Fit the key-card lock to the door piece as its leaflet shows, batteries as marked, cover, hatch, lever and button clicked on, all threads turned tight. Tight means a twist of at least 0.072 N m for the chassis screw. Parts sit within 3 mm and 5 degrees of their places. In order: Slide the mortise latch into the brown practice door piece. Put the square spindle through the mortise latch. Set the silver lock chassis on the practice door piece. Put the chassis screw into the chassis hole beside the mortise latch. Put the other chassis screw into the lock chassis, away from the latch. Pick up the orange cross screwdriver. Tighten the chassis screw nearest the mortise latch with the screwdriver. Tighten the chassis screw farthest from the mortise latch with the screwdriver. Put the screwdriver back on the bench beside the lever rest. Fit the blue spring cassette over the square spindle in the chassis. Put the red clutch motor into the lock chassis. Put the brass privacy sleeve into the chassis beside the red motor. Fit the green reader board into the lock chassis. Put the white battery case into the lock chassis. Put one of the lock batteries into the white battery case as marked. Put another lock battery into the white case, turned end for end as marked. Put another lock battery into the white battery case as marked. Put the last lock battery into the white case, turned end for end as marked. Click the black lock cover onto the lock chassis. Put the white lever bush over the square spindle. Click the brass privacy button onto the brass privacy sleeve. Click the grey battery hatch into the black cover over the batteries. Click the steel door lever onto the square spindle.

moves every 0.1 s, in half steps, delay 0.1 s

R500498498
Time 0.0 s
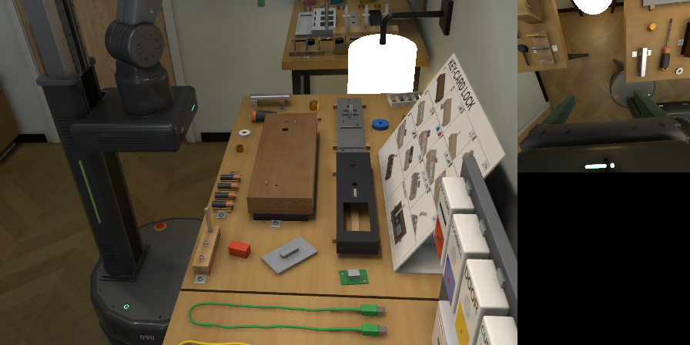C534 R493614650500600500487500401110e427512603

R501496496500502500500
R507494493500506500460
R521500480500516500460
R539510465500530500460
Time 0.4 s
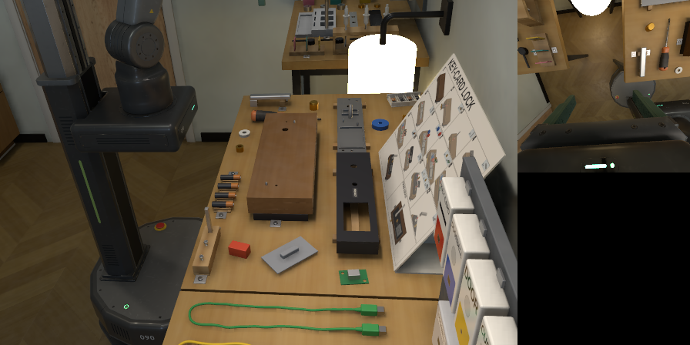C534 R494614650500600500485500401106e427512603

R560524449500544500460
R579538438500558500470
R588548431500566500500
R589552426500566498500
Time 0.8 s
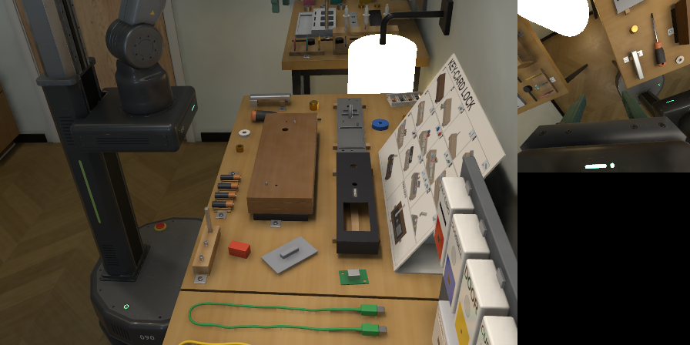C534 R508620639499600500450499413055e435514604

R589552426500566498500
R589550426500568498500
R591552426500568498500
R591552426500568498500
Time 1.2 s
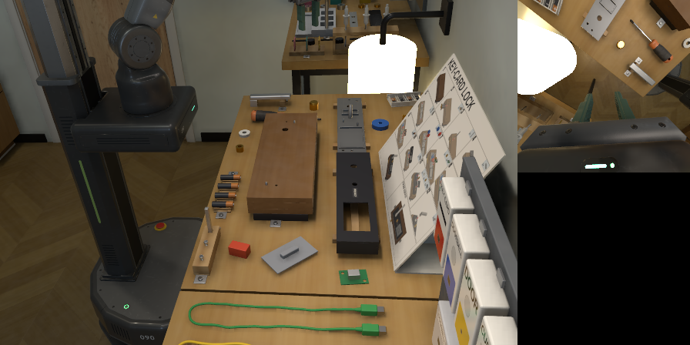C534 R525630625499600500418500443040e451520604

R589550428500568498500
R589550428500568500500
R589550426500564500500
R589552426500562498500
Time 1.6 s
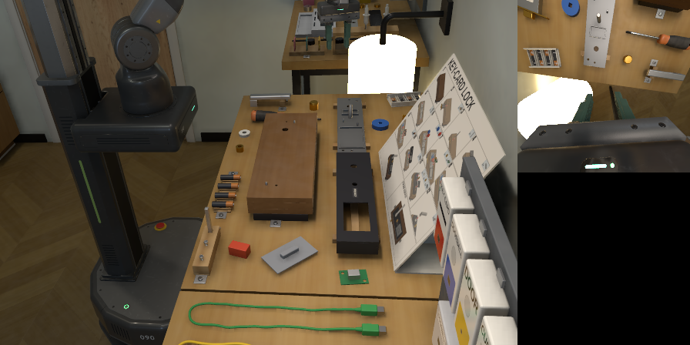C534 R545641610499600500401499489040e469530601

R587550429500552498500
R589550428500538498500
R589550428500522498500
R589550428500510498500
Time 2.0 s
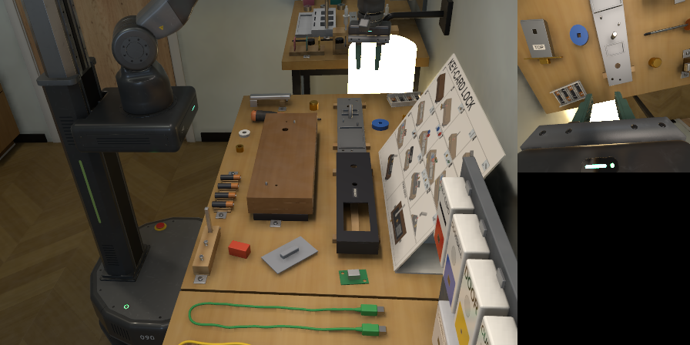C534 R564652594499600501404499527040e486544595

R589550428
R589552428
R584548431
R577544439
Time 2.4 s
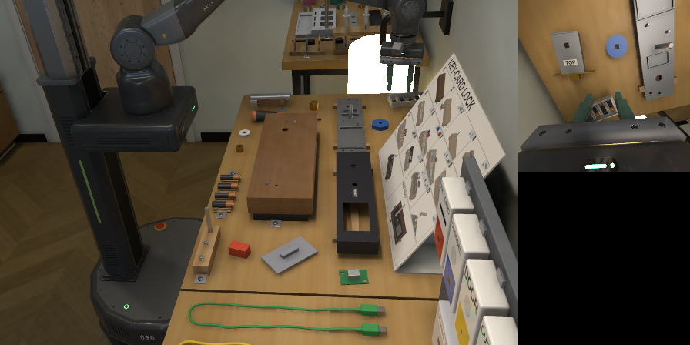C534 R586665577499600501405499532040e501564588

R559534452
R539522467
R521508482
R507502495
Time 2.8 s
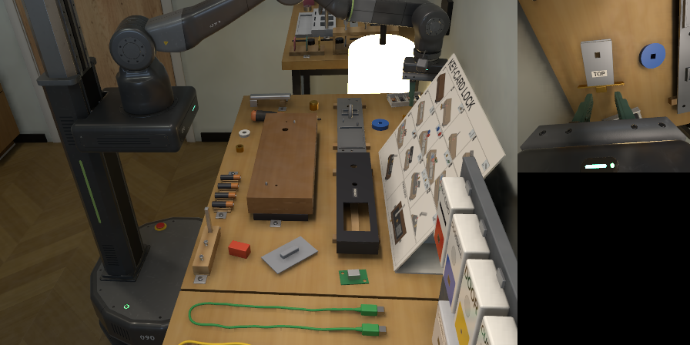C534 R597672567500600501405499532040e509584582

hold
hold
hold
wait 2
R496496501
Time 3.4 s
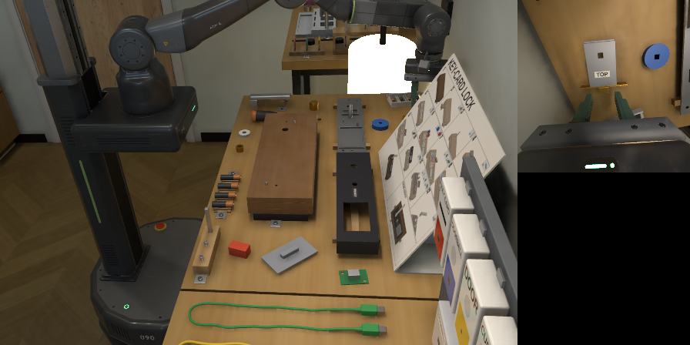C534 R598672567500600500405500531040e510586582

hold
hold
hold
R498508500
R498520500
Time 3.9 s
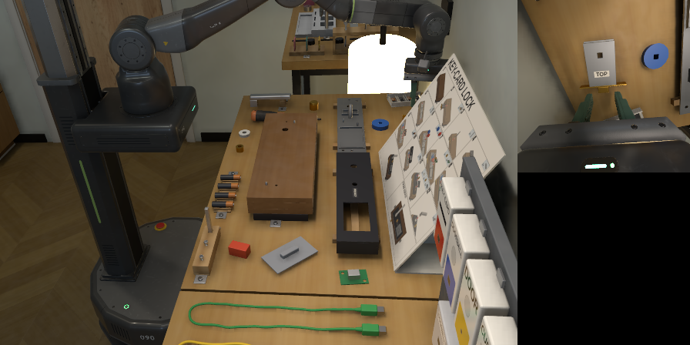C534 R598672567500600500405500531040e510585582

R498532500
R498536500
R498530500500498500500
R498518500
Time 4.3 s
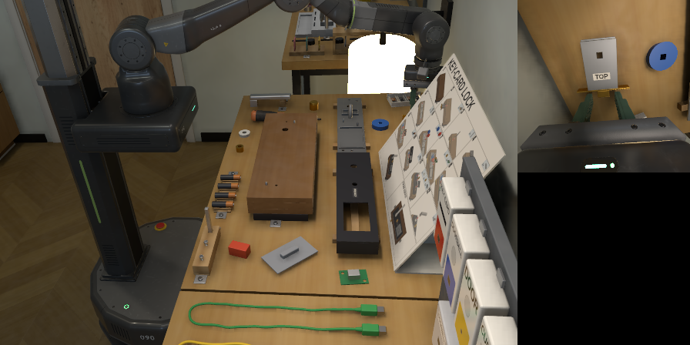C534 R598677567500600500405500531040e511589582

R498506500
hold
hold
R498498500500500500473
R498500500
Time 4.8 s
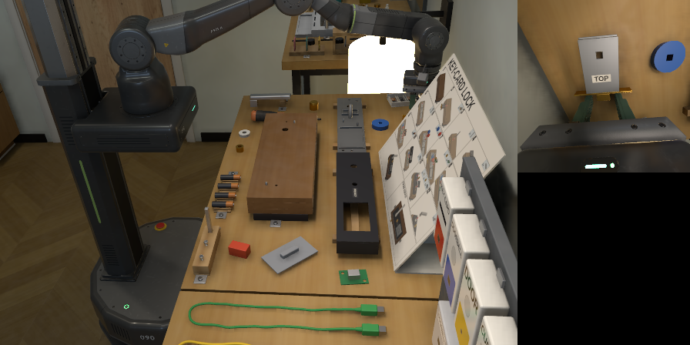C534 R598681567500600500405500531040e511591582

hold
hold
R498498498
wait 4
R498492500
R496486499
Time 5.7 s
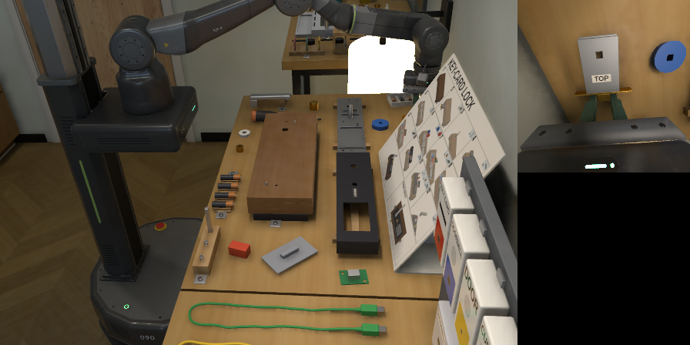C534 R598681567500600500405500531024e511591582

R483472497498494500500
R465460496498486500500
R440446496500476498500
R415444492500466500500
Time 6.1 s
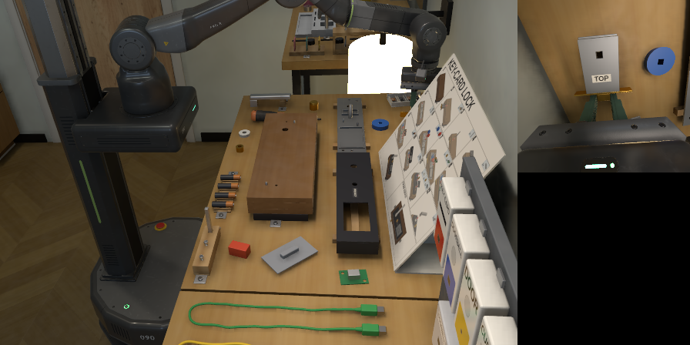C534 R594677567500600500403500526024e509583582

R395448489498458500500
R383460489498452502500
R377468490498450502500
R376472488498448502500
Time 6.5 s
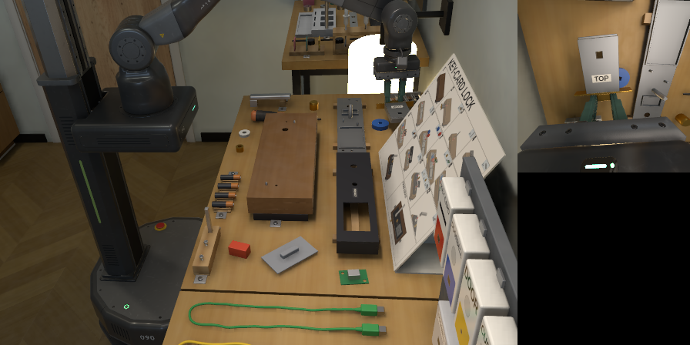C534 R577668566501600500400501501024e497557581

R374474489500448500500
R374474489500448500500
R374474489498448502500
R376474488498448502500
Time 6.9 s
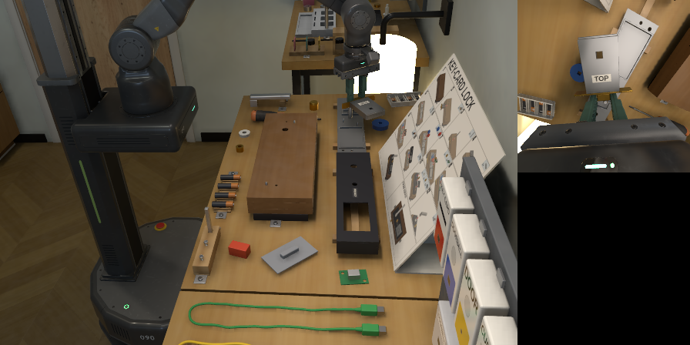C534 R548662563501600501409501459024e482538580

R376476488498448500500
R376474488498448500500
R376474488498448500500
R376474488500450500500
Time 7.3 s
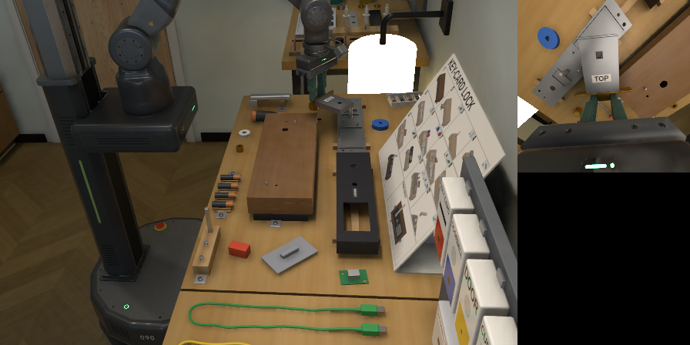C534 R521657561500600500431500428024e466525579

R376476488500450502500
R378476488500448502500
R387478490498452500500
R399480492498458498500
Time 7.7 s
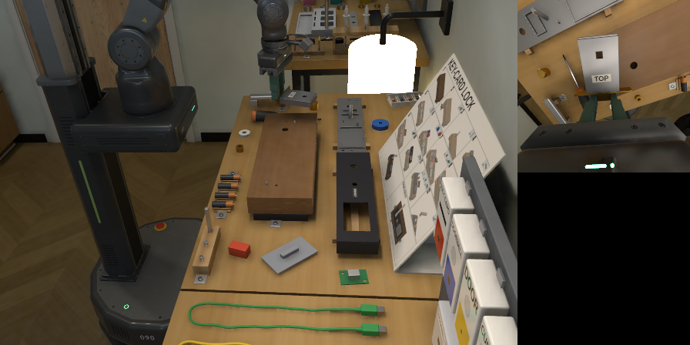C534 R495652559499600501463501407024e449516578

R426484494500470500500
R455488495500482500500
R481494497500492500500
hold
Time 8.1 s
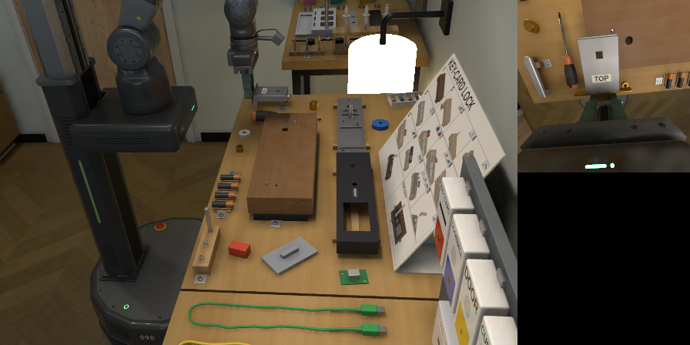C534 R479649558500600500486500401024e436511578

R500498500
hold
R498498500
R491504493
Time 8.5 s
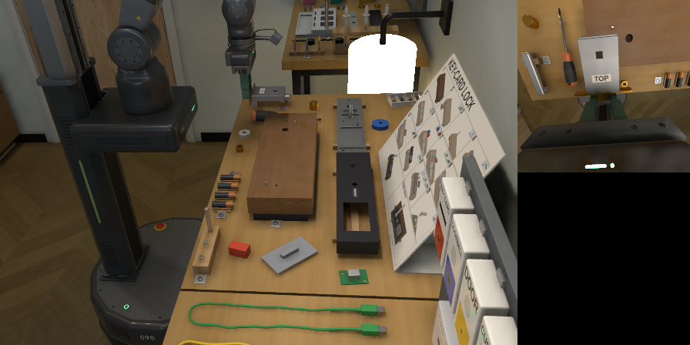C534 R478649558499600500487500401024e435511578

R479512485
R459526472
R443538463
R432552457
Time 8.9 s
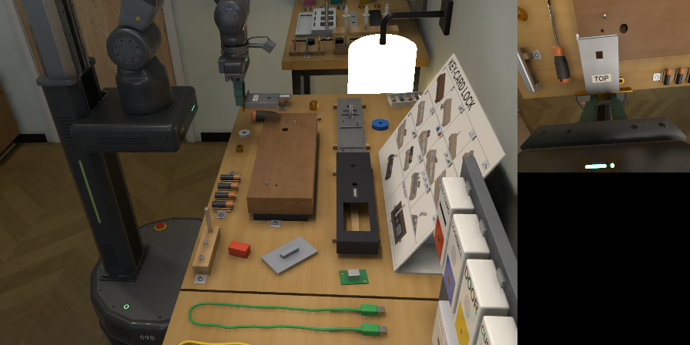C534 R472653554500600501486501401024e437512576

R432562457
R447564464
R467560475
R488546486
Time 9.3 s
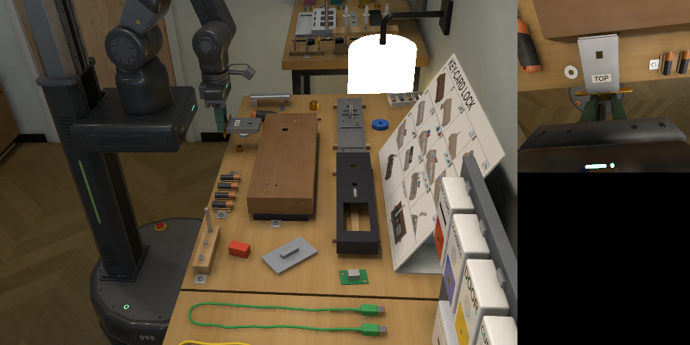C534 R460666545500600501486501401024e449517566

R499528494
R504512497
R504502499
hold
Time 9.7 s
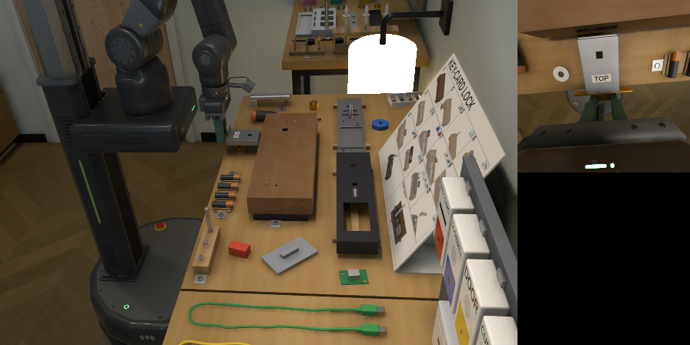C534 R460672544499600500487500401024e459523561

R502496502
hold
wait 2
R502498500
R504498499
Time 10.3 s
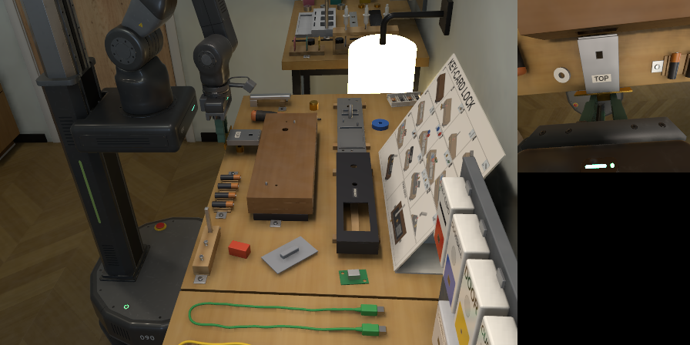C534 R460672544499600500487500401024e459523561

R508498501
R510498500
R510498500
R508496499
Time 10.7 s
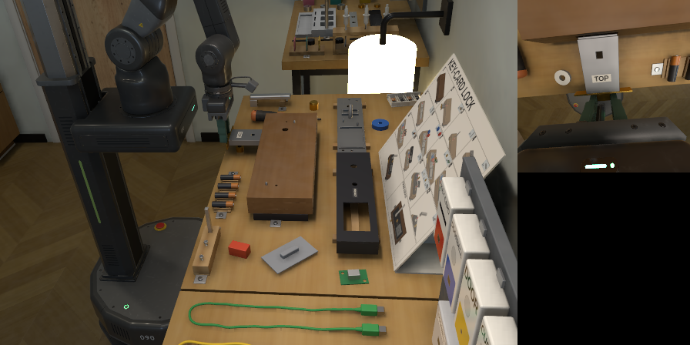C534 R462672544499600500487500401024e459523562

R508496499
R506498499500500498500
hold
R500498502
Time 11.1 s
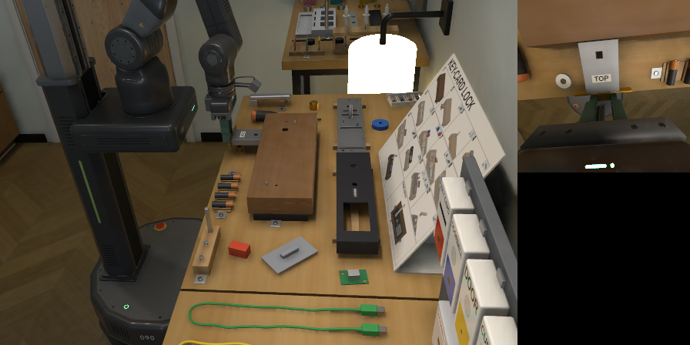C534 R464672543500600500487500401024e460523562

hold
hold
R506498499
R514498498
R524498498
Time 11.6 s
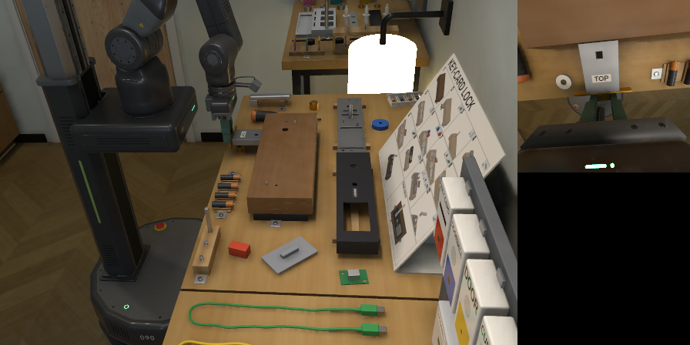C534 R464672543500600500487500401024e460523562

R532496497
R536496496
R538498496
R538498496
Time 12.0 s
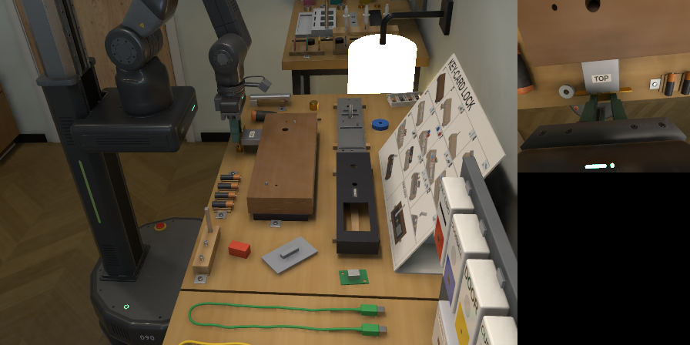C534 R471672542500600500487500401024e461524563

R538498496
R536498496
R532496497
R522496498
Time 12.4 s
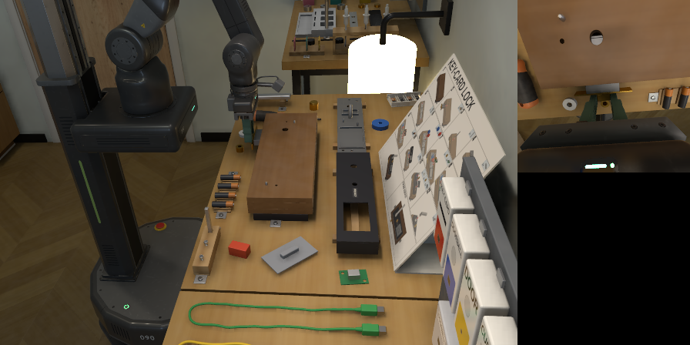C534 R479672541500600500487500401024e463525563

R516498499
R508498499
R504498499
hold
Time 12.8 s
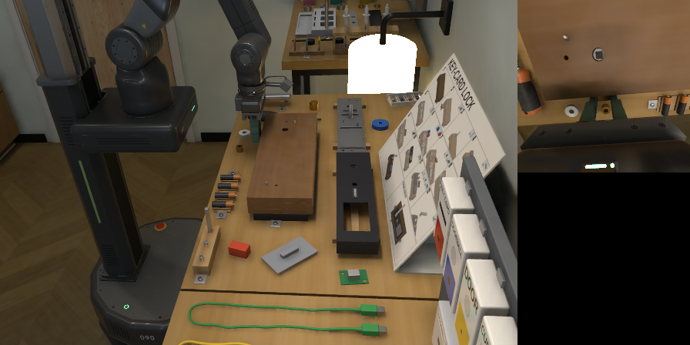C534 R483672541500600500487500401024e464526563

hold
R500498500500500500510
R500498500500500500508
hold
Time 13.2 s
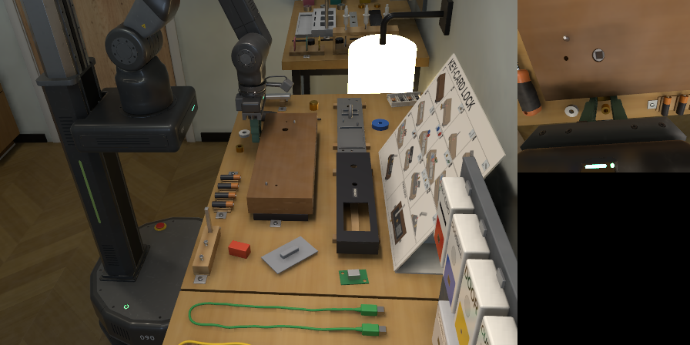C534 R483672541499600500487500401024e464526563

hold
hold
hold
R498496500
R498492500
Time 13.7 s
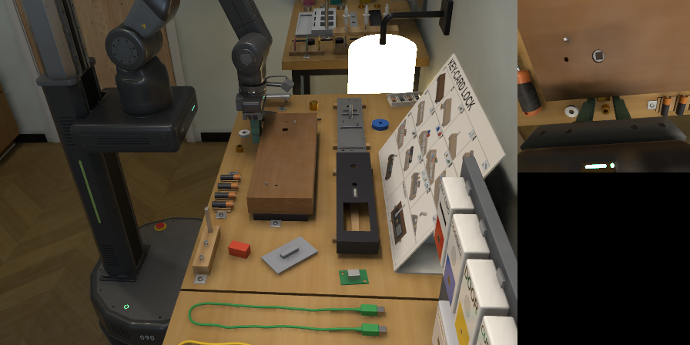C534 R483672541499600500487500401032e464526563

R498486502
R498480502
R498478500
R498476500
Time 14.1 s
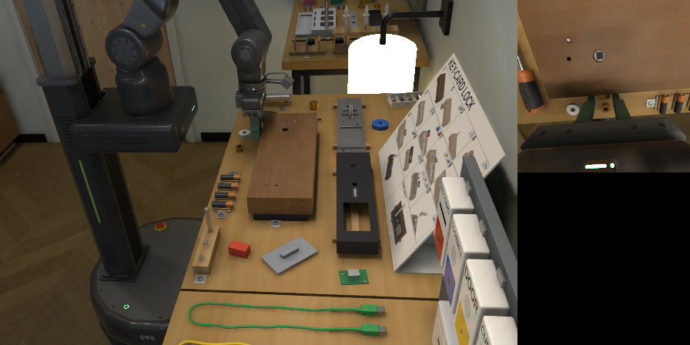C534 R483670541500600500487500401032e462524564

R494472491
R489466473
R483466444500500500492
R475472413
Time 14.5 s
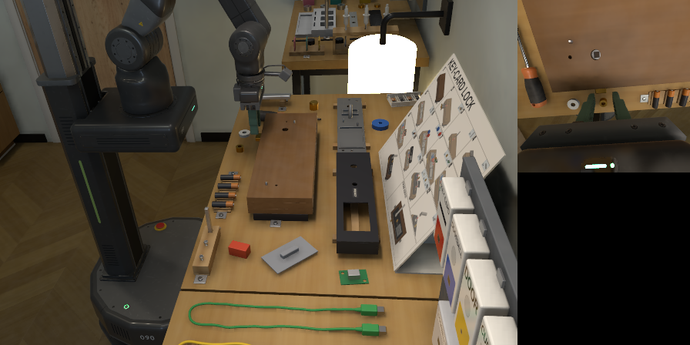C534 R482664538500600500487500401032e455520564

R469480390
R463486378
R461490373
R461490373498500500500
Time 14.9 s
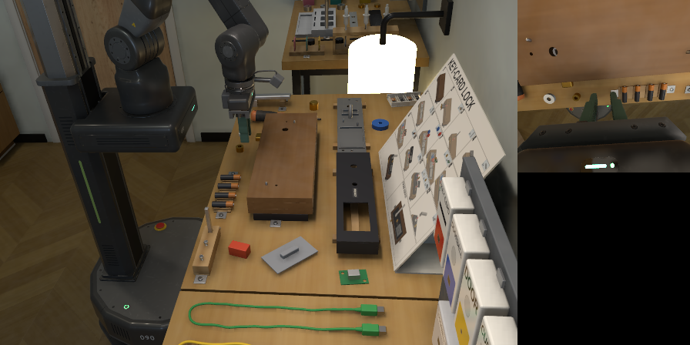C534 R476659517500600501487501401024e449520553

R462490372
R462490370
R462492370
R462490370
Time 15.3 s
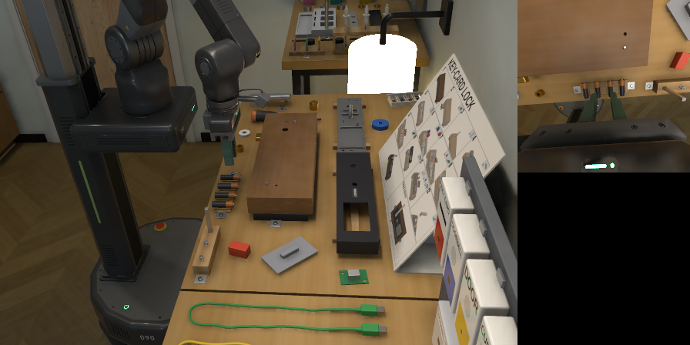C534 R468657489500600501487501401024e445523538

R463492376
R465494386
R473496409
R482496438
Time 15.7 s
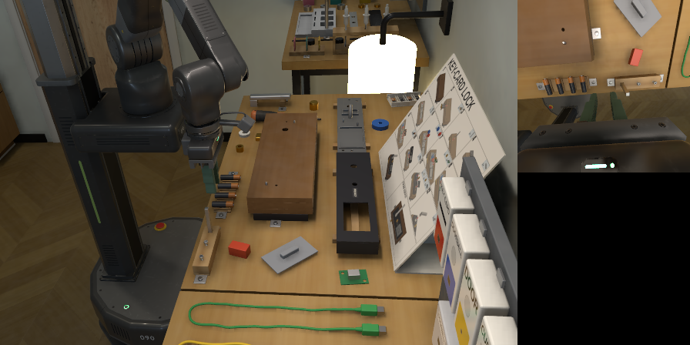C534 R461656466500600501487501401024e441530524

R490498467
R496500488
hold
R498498502
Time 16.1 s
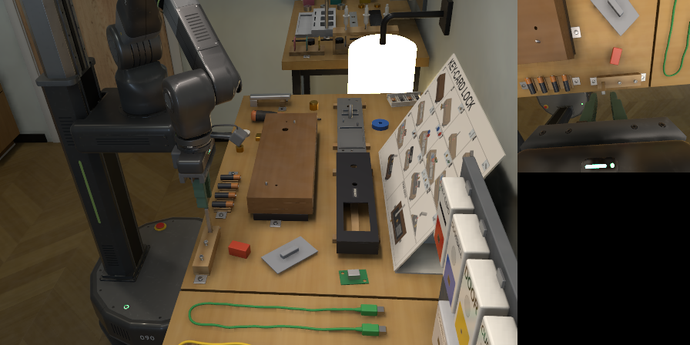C534 R457656454500600500487500401024e440533519

hold
R498504502
R500514502500502500500
R500528502
R500542502
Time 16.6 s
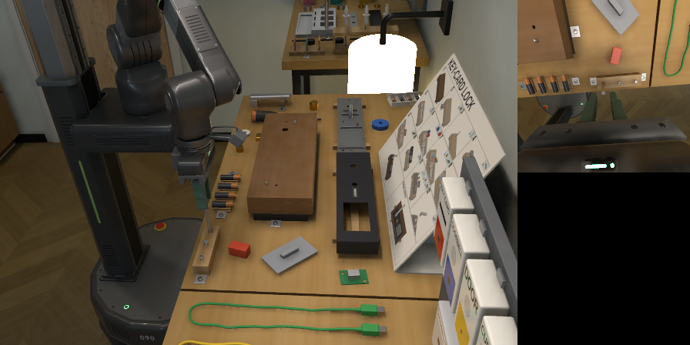C534 R457657454500600500486500401024e440533518

R498542502
R500528502498502498500
R500512502
hold
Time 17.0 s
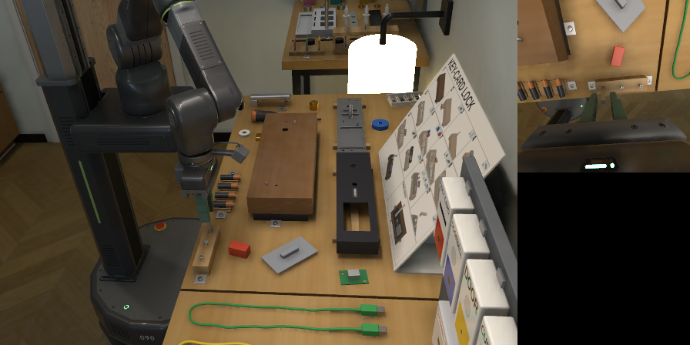C534 R457665454500600500485500401024e442537514

R498500502
R498500502500500500476
hold
hold
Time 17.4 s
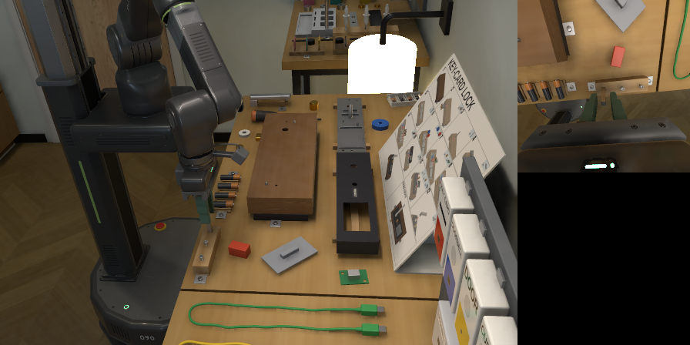C534 R457666454500600500485500401024e442538514

hold
hold
hold
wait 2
R498494502
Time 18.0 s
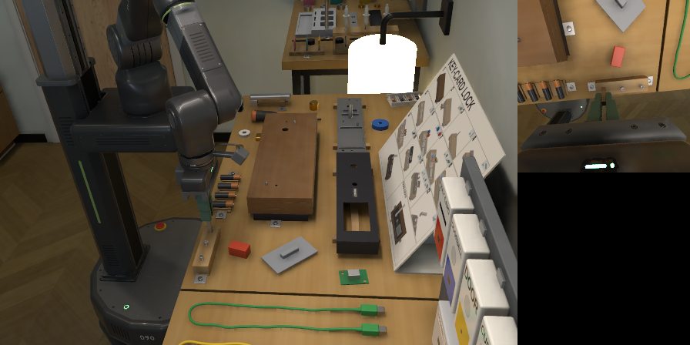C534 R457666454500600500485500401007e443538514

R498486502
R500476502
R501466504
R509458519
